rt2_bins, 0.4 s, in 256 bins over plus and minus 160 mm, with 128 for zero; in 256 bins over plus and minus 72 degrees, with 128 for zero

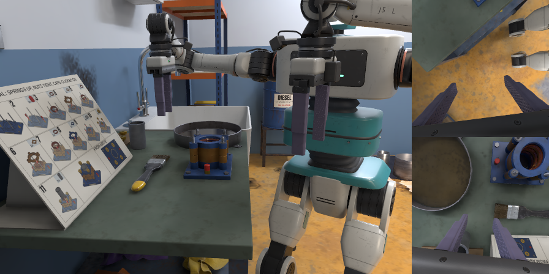R 345 -429 145, 0 1 -100, 91 41 0, 56. L 443 66 144, 0 0 -100, -100 1 0, 106. Base. Camera 1063 267 331, -77 -58 -27, -59 80 -2

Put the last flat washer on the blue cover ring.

0 133 55 117 128 128 132 138 128 128 128 128 128 128 44 128 128 128
